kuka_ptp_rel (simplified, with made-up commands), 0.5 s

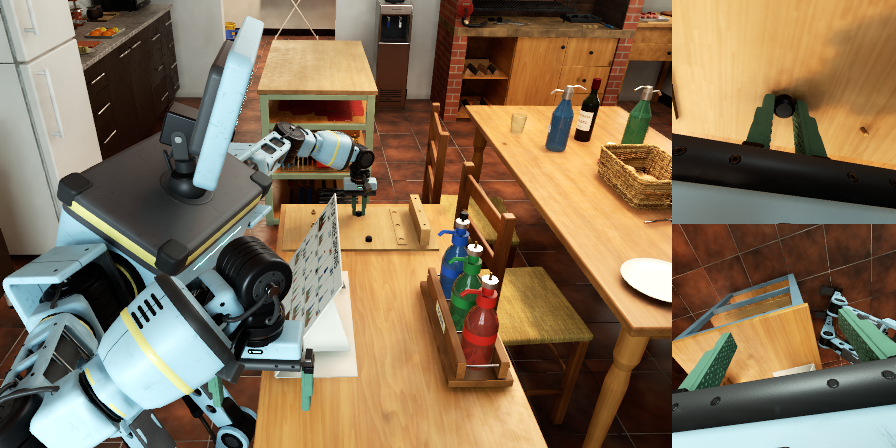R joints 133 58 -75 111 110 -114 -52, 421 -298 359, 0 -1 -100, -94 -34 0, 110. L joints 123 103 -124 53 106 -67 -119, 171 825 25, 1 0 -100, -92 -39 0, 21. Torso joints 414. Base. Camera 699 -749 941, -31 80 -50, 93 37 2

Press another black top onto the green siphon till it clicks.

R: PTP_REL {A1 -0.03, A2 -0.03, A3 -0.02, A4 -0.08, A5 -0.04, A6 0.01, A7 -0.06}
L: PTP_REL {A1 -3.55, A2 3.05, A3 14.73, A4 7.65, A5 -8.77, A6 -8.06, A7 6.64}
L: GRIP(0.2)
